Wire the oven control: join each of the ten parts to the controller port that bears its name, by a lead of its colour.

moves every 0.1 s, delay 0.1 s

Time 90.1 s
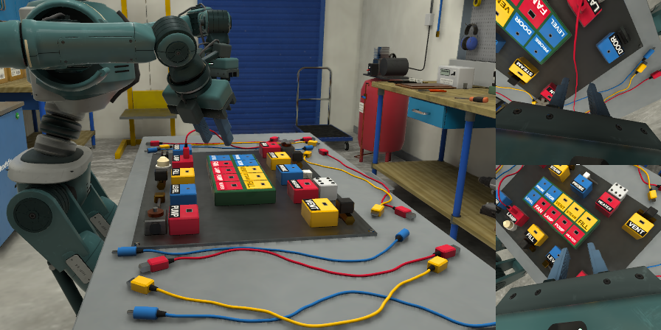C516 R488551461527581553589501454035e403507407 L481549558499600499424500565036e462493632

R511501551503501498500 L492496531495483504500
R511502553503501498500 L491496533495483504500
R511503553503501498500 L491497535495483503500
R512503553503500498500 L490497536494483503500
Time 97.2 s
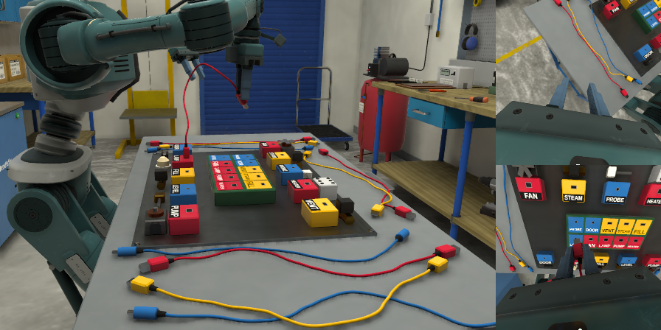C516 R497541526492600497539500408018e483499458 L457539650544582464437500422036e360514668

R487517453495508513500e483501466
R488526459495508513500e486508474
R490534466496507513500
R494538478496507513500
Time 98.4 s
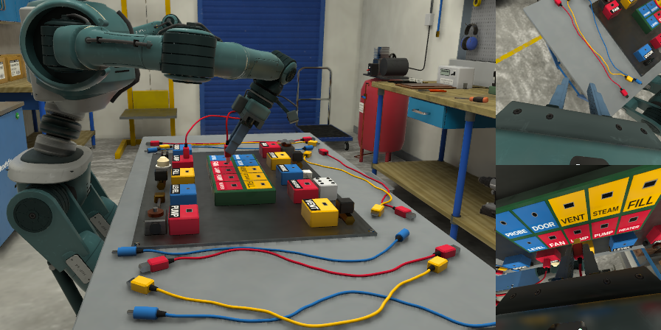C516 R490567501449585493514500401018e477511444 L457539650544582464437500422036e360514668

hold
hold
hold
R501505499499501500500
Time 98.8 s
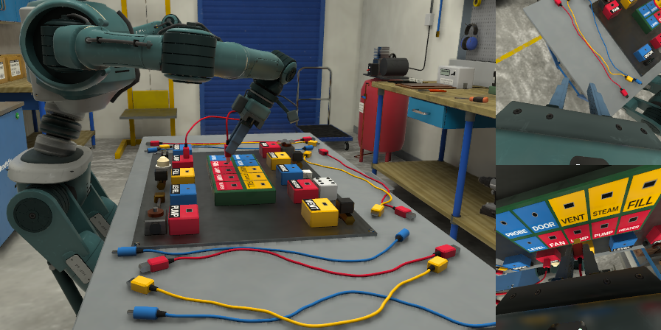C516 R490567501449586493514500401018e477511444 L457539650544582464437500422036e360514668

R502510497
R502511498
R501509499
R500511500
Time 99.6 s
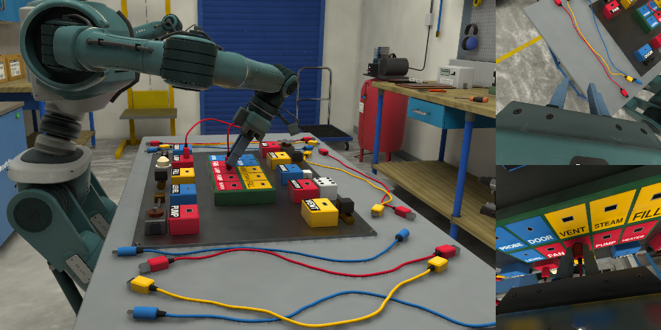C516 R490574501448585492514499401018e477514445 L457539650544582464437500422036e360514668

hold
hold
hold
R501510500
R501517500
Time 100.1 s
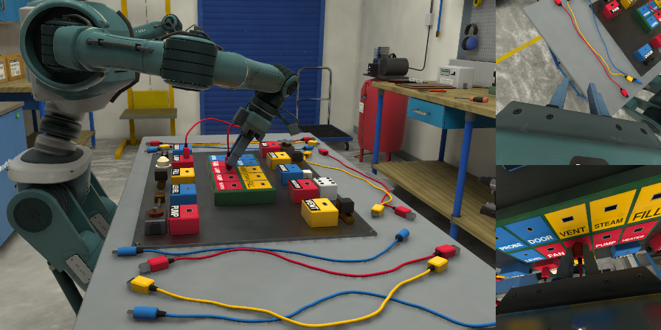C516 R490575501448585492514499401018e477515445 L457539650544582464437500422036e360514668

R501514500
hold
hold
hold
hold
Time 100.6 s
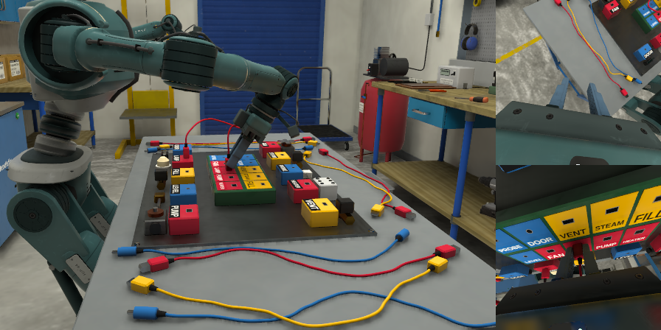C516 R490575501448585492514499401018e477515445 L457539650545582464437500422036e360514668

R501506500
R501500500
R501498500
hold
R501498500
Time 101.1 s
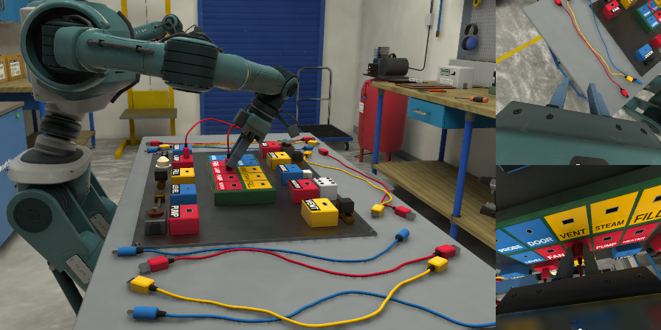C516 R490575501448585492514499401018e477515445 L457539650544582464437500422036e360514668

hold
R501498500500500500510
R501498500500500500507
hold
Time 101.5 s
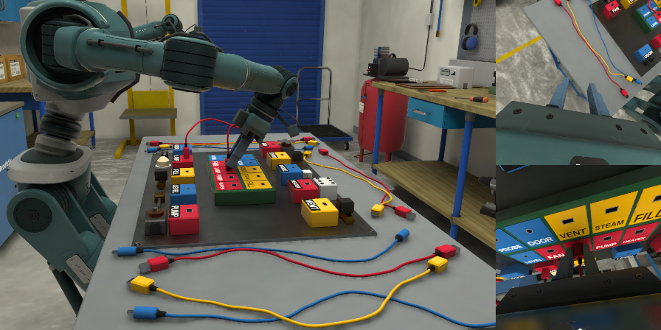C516 R490575501448585492514499401022e477515444 L457539650544582464437500422036e360514668

hold
R500499500 L502500499
R500489500 L514501493499500498500
R500478500500500499500 L529502487498500497500
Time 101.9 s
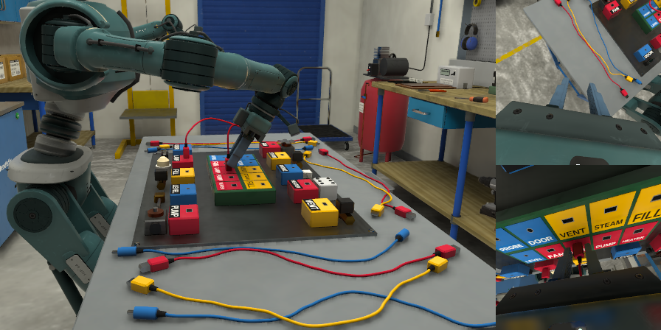C516 R491574501448585492514499401025e477514444 L458539649545582464437500422036e362514669

R500470500501497493500 L539505482497500496500
R500465500502493488500 L543507479497500496500
R500462499502490487500 L544508478497500496500
R500461499503487489500e495478494 L546509478497500496500
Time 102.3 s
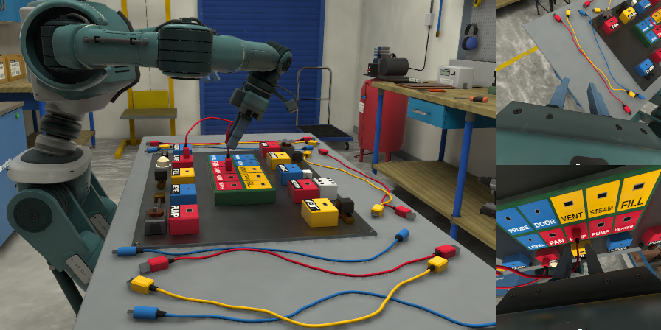C516 R491560501460591491521499402025e475506441 L476541641549578460437500422036e377510674

R500461498503485491500e495475496 L546511478497500496500
R500461497503484493511e494471497 L546513478497500496500
R499462494503483494500e490468495 L546514478497499496500
R499464489502483495500e486468492 L545514479497499496500
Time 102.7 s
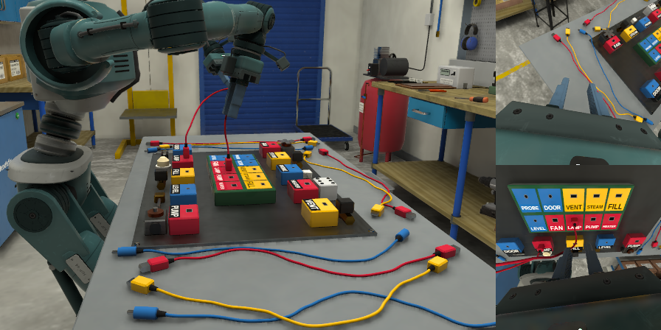C516 R491542500475596488543500410034e472494439 L496546631553573456437500423036e397507675

R498471479502484495500e481478485 L545514479497500496500
R498479471503483496500e477492477 L545515479497500495500
R498491465503483497500 L545517478497499495500
R498501462503483497500 L544518479497499496500e544505486
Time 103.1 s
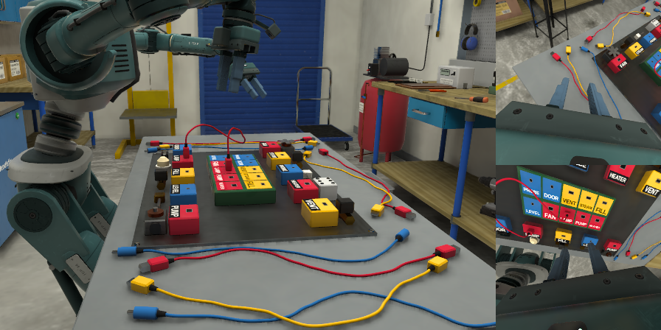C516 R490531490486598487565499424036e462489430 L516553622557567453437500423036e417509672

R497507462503483497500 L544519479497500496500
R497510463503483498500 L544520479498500496500
R497512463503482498500 L543522480497500496500
R497512463502482498500 L542523481497499496500
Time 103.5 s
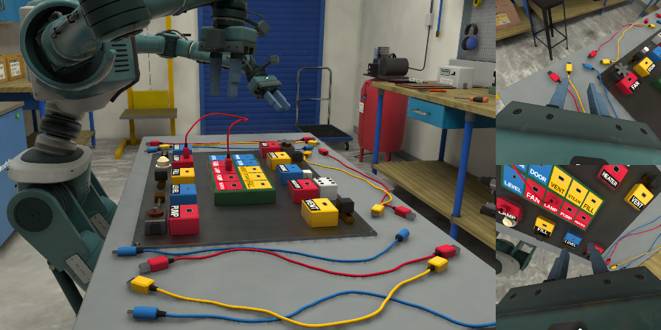C516 R488534473493599489582500443036e448497418 L535561612560562450437500423036e435514664

R497512465502483498500 L538524483497499496500
R498511469503483499500 L534524485497500495500
R498509473503482499500 L524524489497500495500
R498508478502483499500 L515521494498499496500
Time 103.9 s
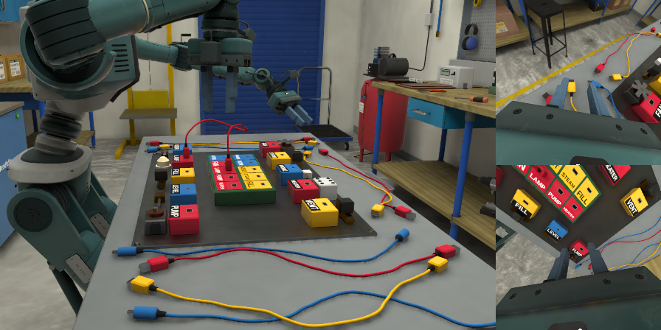C516 R487539458498600493594500467036e435504411 L551572604564556447436500423036e446526653

R498504488501490499500 L507512498
R500501497500497500500 L503504500499500499500
L501501501
hold
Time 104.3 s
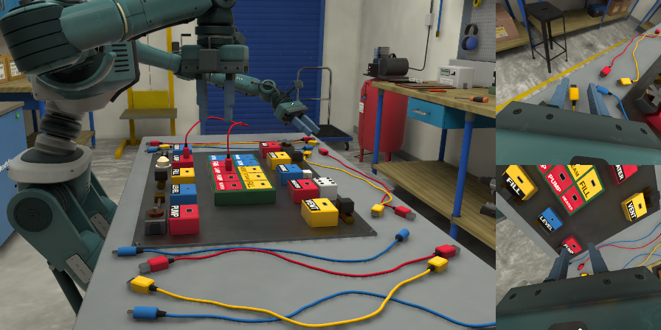C516 R487541454499600494598499479036e432505410 L554576603566553446437500422036e447529651

R500500500500500500500
hold
hold
hold
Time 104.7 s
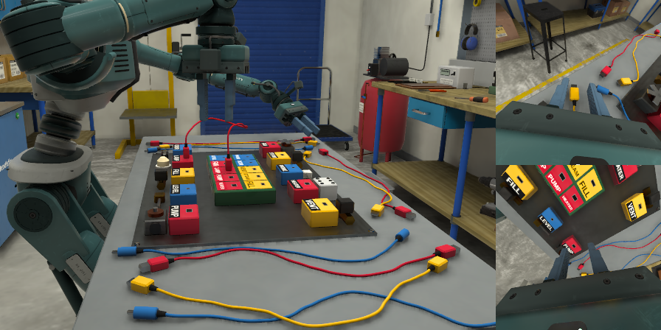C516 R487541454499600494598499479036e432505410 L554576604566553446437500422036e447529650

hold
L499508502500500500497
L499517503500499500500
R500500500 L500518501
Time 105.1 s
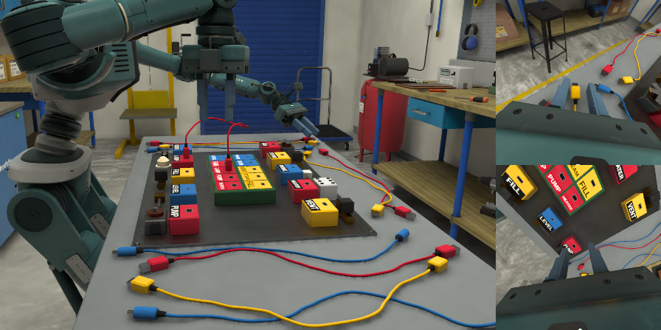C516 R487541454499600494598499479036e432505410 L554580604566553447437500422033e446532650

L500514500
L500509500
L500506501
hold
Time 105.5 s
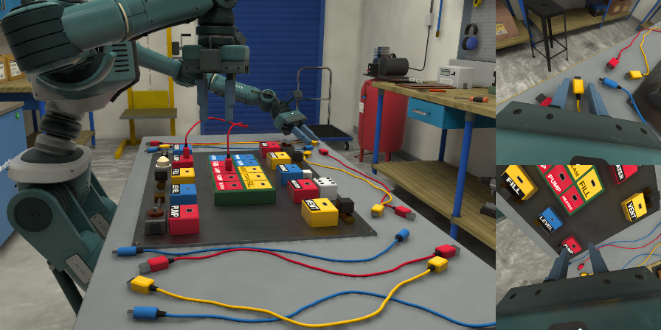C516 R487541454499600494598499479036e432505410 L554585605566553447438500422033e447535648

hold
L500500499500500500467
hold
hold
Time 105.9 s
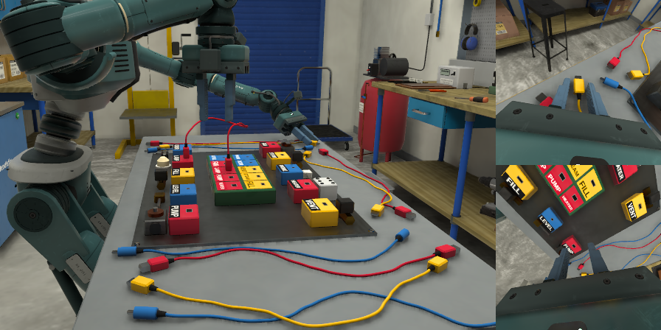C516 R487541454499600494598499479036e432505410 L554585604566553447438500422027e446535648

hold
hold
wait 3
L499494500503507503500
L499488499507513507500
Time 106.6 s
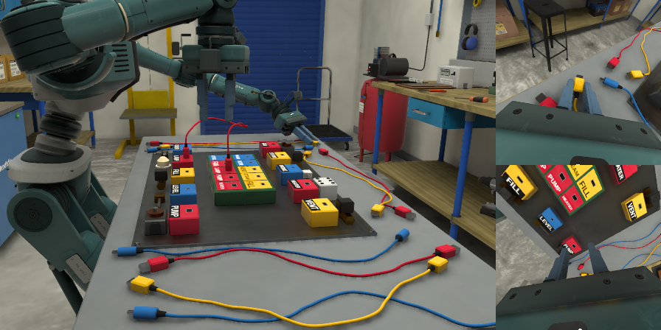C516 R487541454499600494598499479036e432505410 L554585604565554446436500423018e447534648

L500483497508515508500
L499483496508516507500
L497482494509516507500
L496480491509516506500
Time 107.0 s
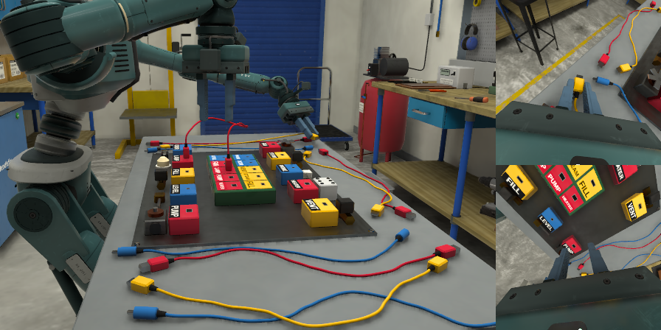C516 R487541454499600494598499479036e432505410 L553577603545567440420500440018e456526641

L495480487509516506500
L494481485510516505500
L493482483510516504500
L492484481510515504500
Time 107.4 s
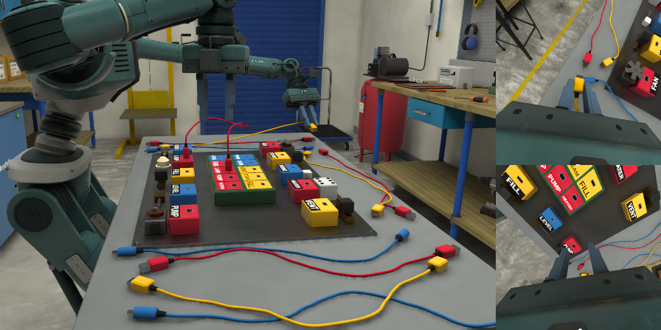C516 R487541454499600494598499479036e432505410 L551569597525578443408501461018e463517631

L491486480511515503500
L491488479511516503500
L491489479510516502500
L491490478510516501500
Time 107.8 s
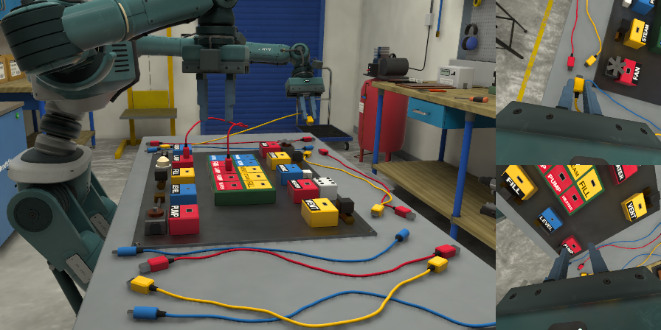C516 R487541454499600494598499479036e432505410 L547563588508588452401500485018e468511620

L490491478511516501500
L490492477511516500500
L490493477511516499500
L490495477510515499500
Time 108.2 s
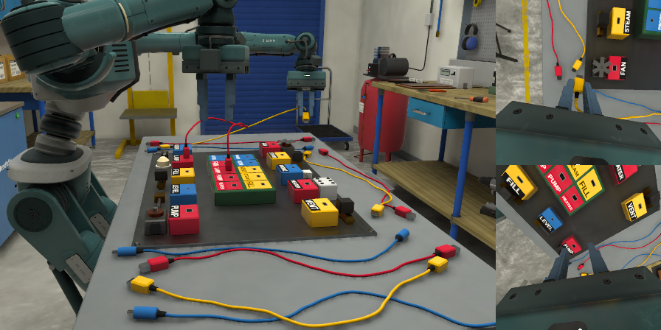C516 R487541454499600494598499479036e432505410 L542559578498594467400501509018e470506611

L490495477510515498500
L490496476510516497500
L490497476510516497500
L489498476510516497500
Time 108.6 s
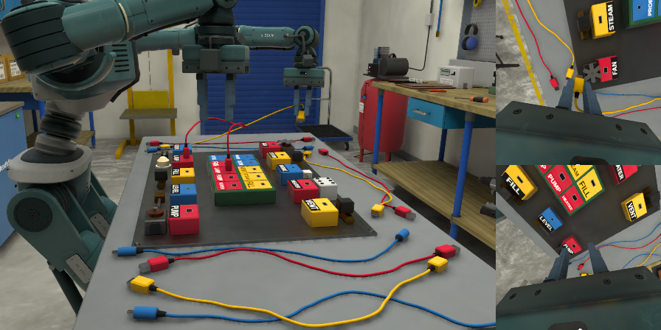C516 R487541454499600494598499479036e432505410 L538557567495598483406501533018e471503604

L489499477510516496500
L490499477509516495500
L490500477509515494500e499490490
L490501476509515493500e499489489
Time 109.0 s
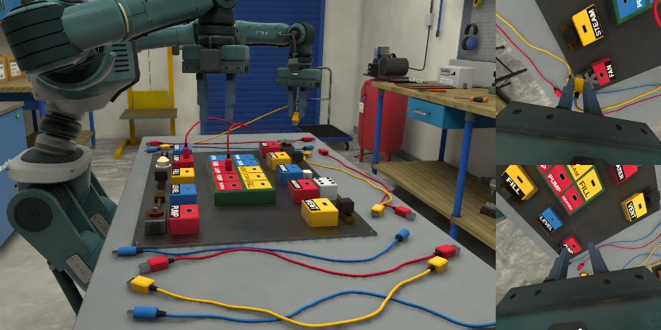C516 R487541454499600494598499479036e432505410 L533557557500600499416500555018e471499599

L490503476508516493500e499491489
L490504477507516493500
L490505478507516493500
L491507479507516492500
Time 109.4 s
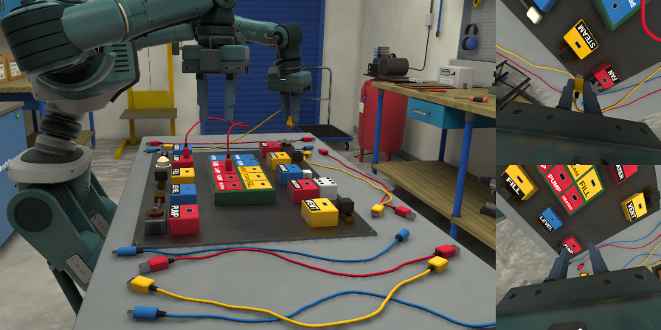C516 R487541454499600494598500479036e432505410 L529558546512599510432501573018e470496594

L492509481506515491500
L493510483505515491500
L494512487505516491500
L495513491505516491500
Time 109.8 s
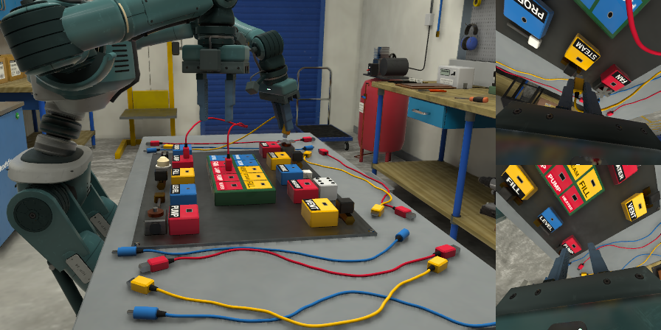C516 R487541454499600494598499479036e432505410 L525562538529595515452501588018e470494592

L497512495504516490500
L499511497503516490500
L500510499502515490500
L500509501502514491500
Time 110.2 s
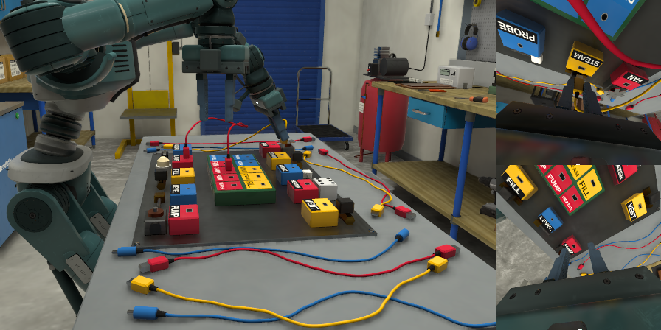C516 R487541454499600494598499479036e432505410 L524568536546588511475501597018e470493595

L499505501501509494500
L500501500
hold
hold
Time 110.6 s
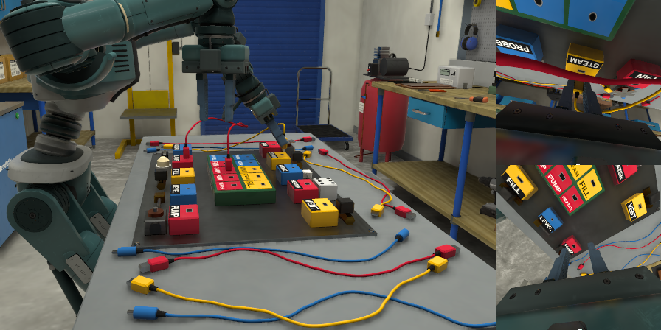C516 R487541454499600494598499479036e432505410 L524569536554584507486501599018e470493597

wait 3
L499501501
L497503501501500500500
L498505501
L499507500
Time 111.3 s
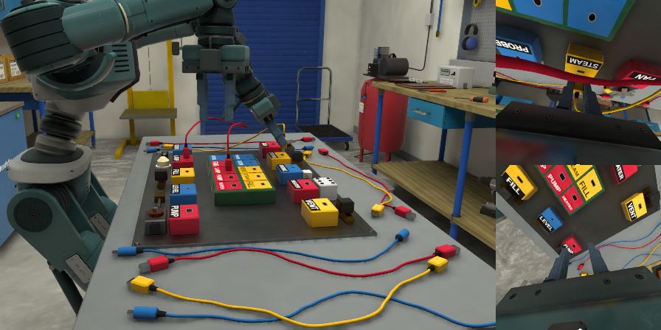C516 R487541454499600494598499479036e432505410 L524570537554584507485500599018e470493596

L500511500
L500513500
L501510500
hold
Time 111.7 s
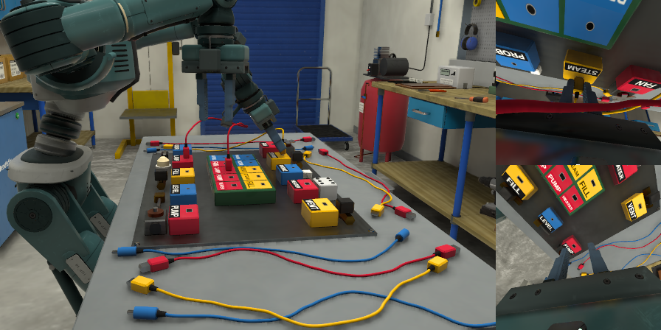C516 R486541454499600494598499479036e432505410 L523574537554584507485501599018e470495596

hold
L501508501
L500512501
hold
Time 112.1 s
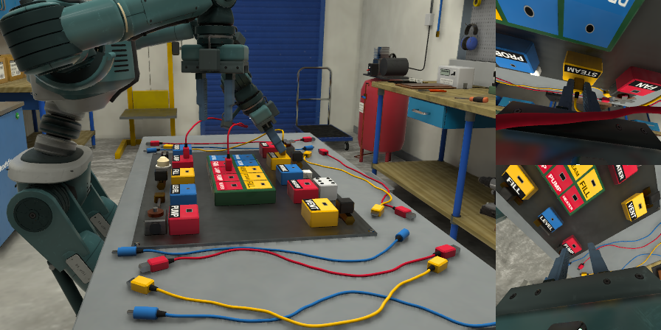C516 R486541454499600494598499479036e432505410 L523574537554584508485500599018e470495596

L501513500
hold
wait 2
L501506501
L501500501
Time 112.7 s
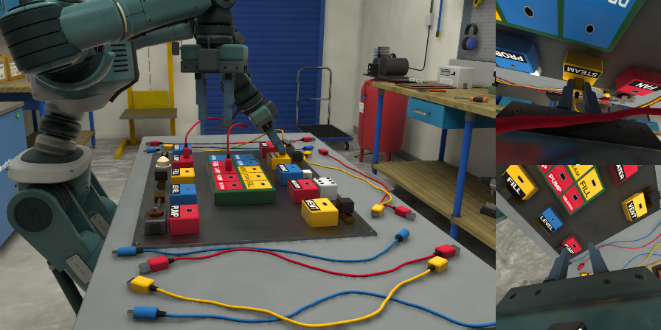C516 R486541454499600494598499479036e432505410 L523574537555583508485500599018e470495596

R501500500 L501499500
hold
hold
hold
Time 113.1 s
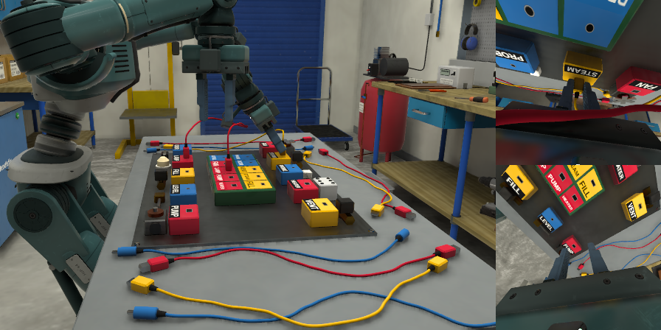C516 R487541454499600494598499479036e432505410 L523574537553584508485500599018e470495596

L500498500500500500510
L500498500500500500507
L500500500
hold
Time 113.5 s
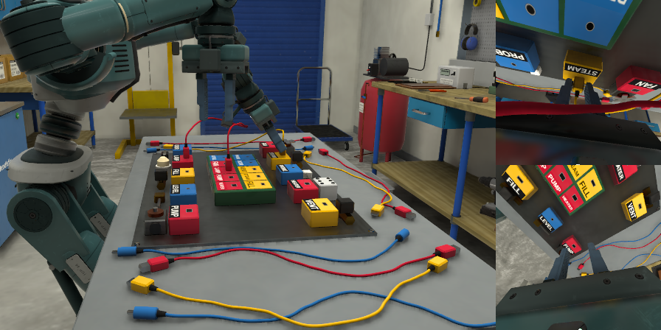C516 R487541454499600494598499479036e432505410 L524574537553584507485500599025e470495596

R499500502501499500500 L500498500
R495497515504493499500 L500484500
R490493529507487499500 L500468501
R486491540509484500500 L499457501499500505500
R484492546510484500500 L499452502498500509500
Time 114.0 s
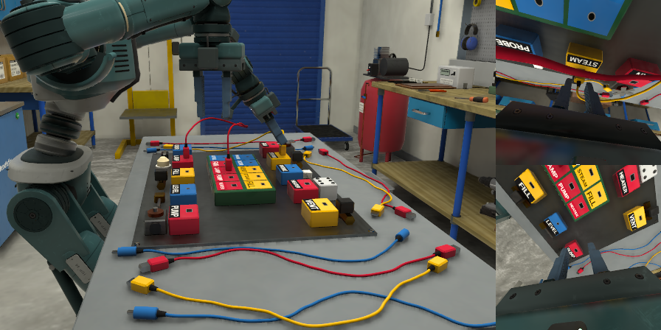C516 R484539462501600501600500492036e434504411 L523564537552585507485500599025e469489599

R483493548509484500500 L498449505498500511500
R482494549509484501500e517488507 L495448509499500511500
R482495550510484502500 L490453517499500511500
R482496549510484502500 L485461525498499511511
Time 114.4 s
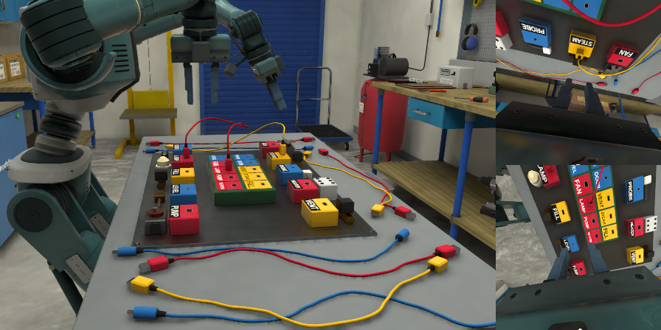C516 R476536484498599515599499517036e442499414 L521541540538592505486501599025e466480605

R482497549509484503500 L480472534498499512500
R483498550509484504500 L476482541499499512500
R483500550509484504500e530488520 L474490544499499511500
R482501549509484505500 L473495545498498511500
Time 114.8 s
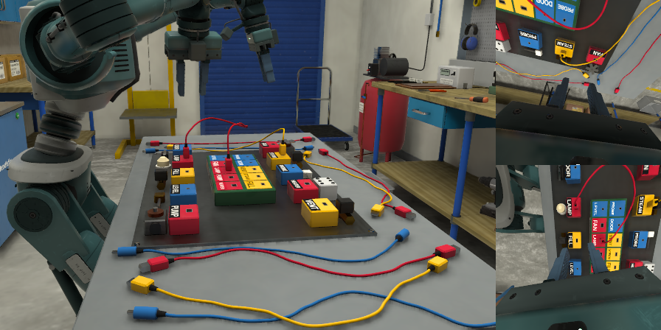C516 R468535506488596527591500541036e455495422 L512530556521598503484501599036e461477621

R482501549509484505500 L473499545498498512500e483501540
R483503550509485505500 L473503545499498512500
R484504550508485506500 L473504545499498512500
R483505549508484507500e534503543 L473505545498498512500
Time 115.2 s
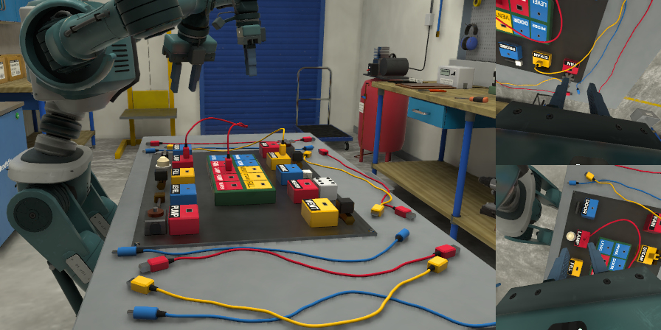C516 R461535524476591533581500559036e466493432 L502529573507600500482501598036e455477634

R483507549508484507500e531506544 L473505545498498511500
R484509548507484507500e529510548 L473506545499498511500
R484511547506484507500e526515551 L473506545498497511500
R484513547506485507500e521518552 L473506544498497511500
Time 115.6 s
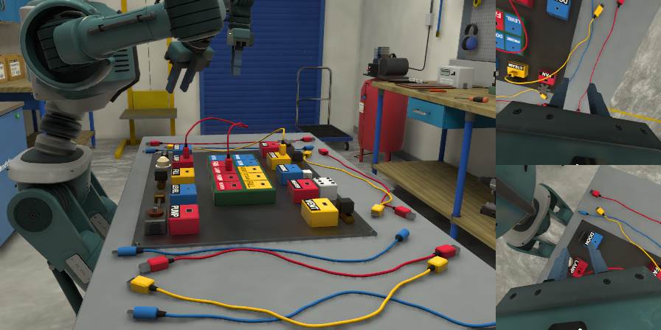C516 R453539549456583534561501579036e483497459 L488532595488599497478501598036e442483654

R484516547506485508500 L474506544498497511500
R484519545505485508500 L474505544498497511500
R485522543504485508500 L474505544498497511500e472511521
R486526541504484508500 L473506544498496511500e471511519
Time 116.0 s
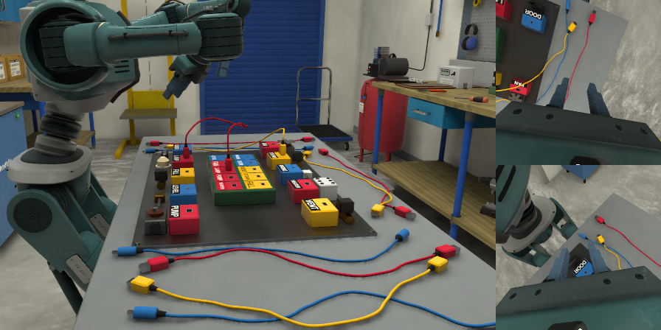C516 R446547569439574527541501591036e488508483 L476534615472596492474501596036e429489664

R487532537504484509500 L474507544497496511500e471513517
R489537532503485509500 L474507544497496510500e472513514
R492539525502485509500 L474506543497496510500e475511511
R494539517502485509500 L476505541497495510500e476503508
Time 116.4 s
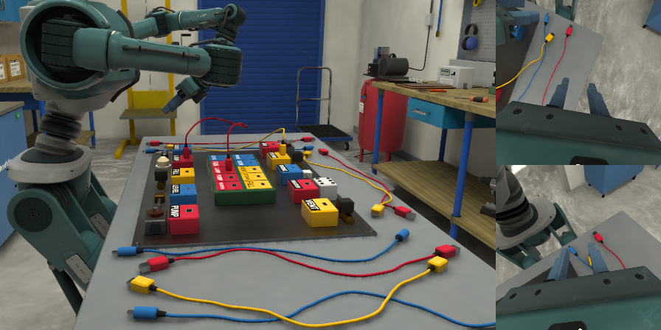C516 R441562585424564513517500599036e484524505 L465537635458590485468501595036e416495671

R497535509501485508500 L479505536497495510500e482490503
R499527504501486508500 L483504529497496509500e487485500
R500515502500491505500 L490501517499497505500e494489499
Le498497500
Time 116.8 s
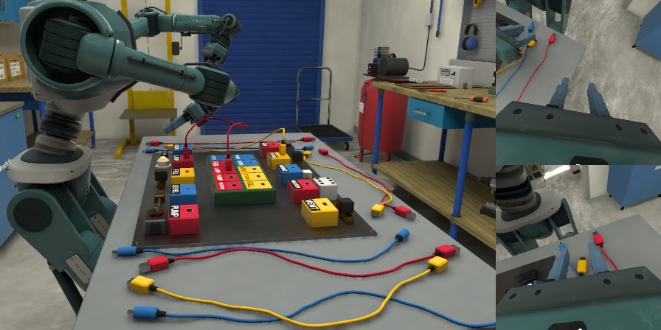C516 R439575588415553495495500600036e476533518 L456539649448582477461501592036e410491672

R501501499 L500500500
hold
hold
hold
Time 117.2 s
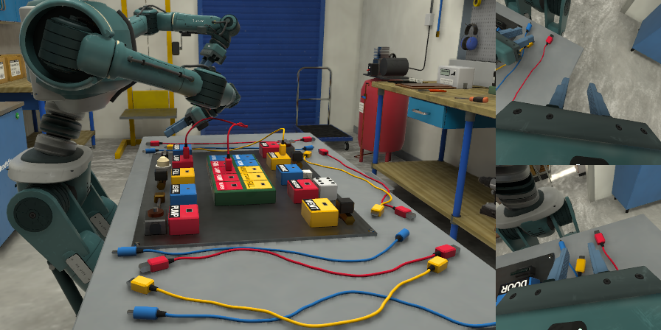C516 R439576588415553494494500600036e476533518 L456539650448582477460500592036e410491672

hold
R504509498500499500500
R508519497500498500500
R506520498500497500500
R502516499500497500500
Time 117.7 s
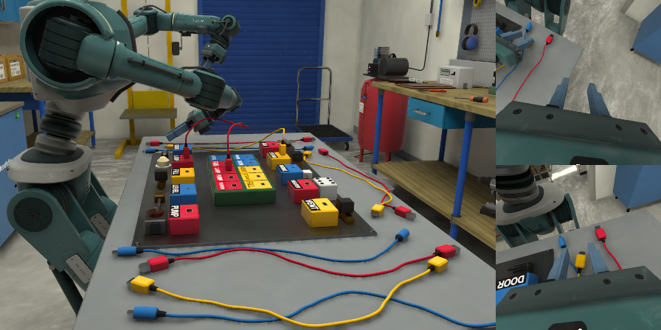C516 R442581587415553493492500600036e474535520 L456539650448582478460500592036e410491672

R500511500
R500507500
hold
hold
